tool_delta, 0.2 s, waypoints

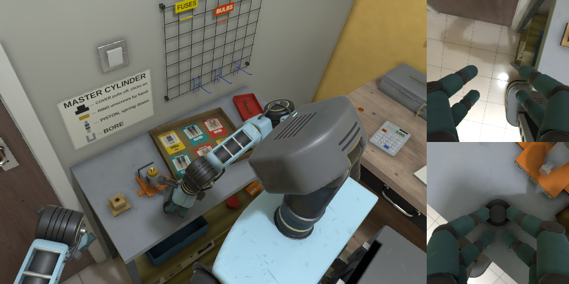R -52 902 488, -34 94 5, 15 0 99, 17, tips 18 -16 131, 19 17 131, -19 13 130, -19 -14 130. L -290 775 289, -24 96 16, 66 4 75, 49, tips 19 33 131, 19 -33 131, -19 -33 131, -19 33 131. Base. Camera 933, 6 76 64, 100 -8 0

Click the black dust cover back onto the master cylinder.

R503500491500500500484t500509496i500487495m500492496r500509496 L500500500500500500501i500499500m500500500r500500500 B500500500
